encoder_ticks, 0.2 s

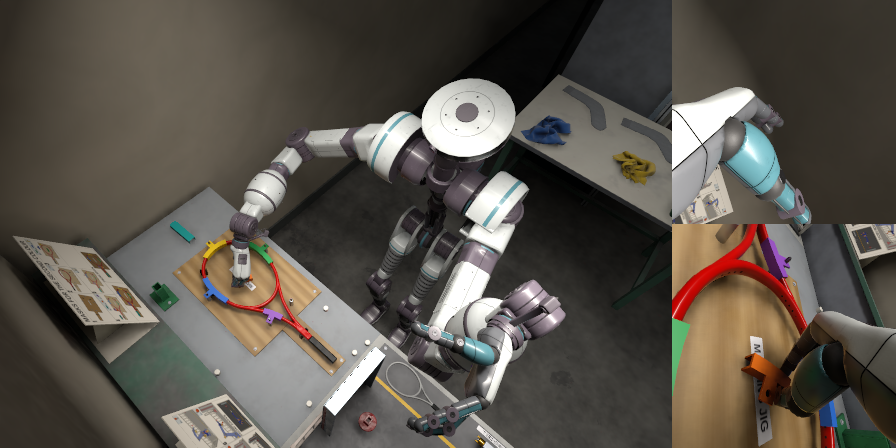R joints 14 57 -14 104 62 -46 -44, 614 -443 23, 30 -23 -92, 61 80 0, 5, tips 21 39 152, 24 74 154, 9 54 89. L joints 87 12 14 107 25 -100 101, 714 324 905, 69 -71 16, -71 -63 31, 119, tips 21 14 152, 30 -130 154, 6 -130 154. Torso joints 550. Base. Camera 961 322 1596, -44 -35 -83, -68 73 5
2205,2702,1886,3226,2755,1521,1548,5,21,39,152,24,74,154,9,54,89,3033,2180,2208,3266,2327,909,3200,119,21,14,152,30,-130,154,6,-130,154,550,0,0,2048

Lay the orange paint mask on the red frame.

2206,2722,1901,3256,2756,1501,1580,0,23,52,150,25,62,151,9,54,86,3033,2180,2208,3267,2327,908,3200,119,21,13,152,30,-130,154,6,-130,154,550,0,0,2048
